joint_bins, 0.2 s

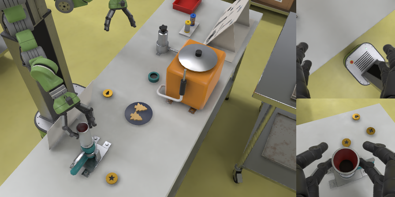R joints 34 -10 48 92 40 -100 111, 552 -464 224, 69 -27 -67, -36 -93 -1, 60, tips 18 -38 146, 18 38 146, -18 29 151, -18 -30 151. L joints 29 -44 50 118 144 159 148, 335 196 138, 27 -41 -87, -67 -73 13, 126, tips 18 74 147, 18 -74 147, -18 -74 147, -18 74 147. Torso joints 767. Base. Camera 1018 -895 1187, -26 55 -80, 90 43 0

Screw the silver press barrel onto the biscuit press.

128 128 128 128 128 128 128 130 128 126 128 128 130 128 128 138 129 128 117 129 128 128 128 128 128 128 128 255 128 128 128 128 128 128 128 128 128 128 128 128 128 128 128 128
